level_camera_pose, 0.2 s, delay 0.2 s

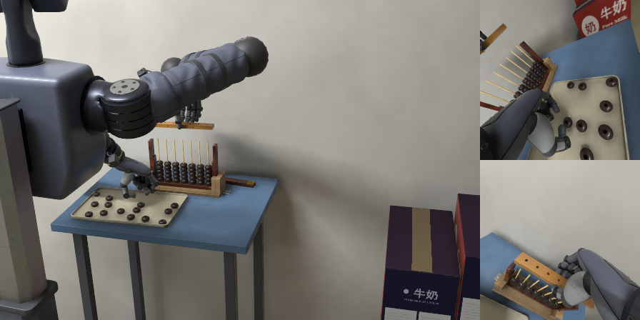R -191 634 1787, -6 100 3, 25 -2 97, 20, tips 15 31 123, 21 65 125, 4 66 124, -13 66 121, -28 64 109. L -313 822 1663, 0 100 0, -90 0 -43, 15, tips 18 -26 106, 17 -68 108, 7 -43 74, -10 -40 66, -21 -39 59. Camera 1707, -1 39 92, 100 2 0
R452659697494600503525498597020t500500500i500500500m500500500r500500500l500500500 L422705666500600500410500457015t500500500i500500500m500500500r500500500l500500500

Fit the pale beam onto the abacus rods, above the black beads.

R452662697493600503525499597005t500510497i500493498m500498500r500498499l500501500 Lt500500501
